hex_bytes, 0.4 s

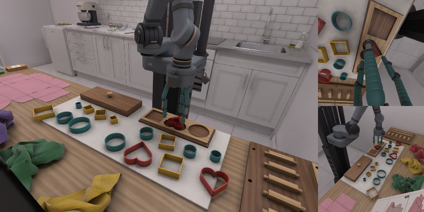R 85 370 573, 0 100 -1, -52 1 85, 75. Camera 437, 2 50 86, 100 -4 0

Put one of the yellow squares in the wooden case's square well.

B51A507737F27FF731ADE
